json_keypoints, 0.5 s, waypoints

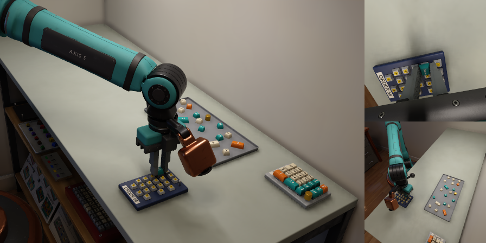R 527 -444 39, 0 0 -100, 100 9 0, 18. Camera 138 -1164 658, 45 73 -51, 87 -48 8
{"arm": {"points": [527.4, -444.1, 159.1, 508.4, -445.7, 39.1, 546.6, -442.1, 39.1]}}

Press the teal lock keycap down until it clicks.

{"arm": {"points": [527.7, -444.0, 169.9, 507.0, -445.8, 49.9, 548.5, -441.9, 49.9]}}
